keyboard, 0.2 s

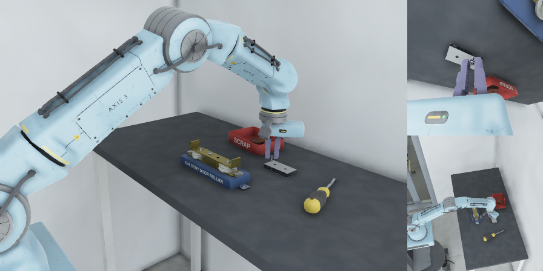R 175 355 873, 0 100 1, -99 0 14, 10. Base. Camera 412, 0 33 94, 100 -1 0

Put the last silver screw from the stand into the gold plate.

> a25 r8 s4 q24 x9
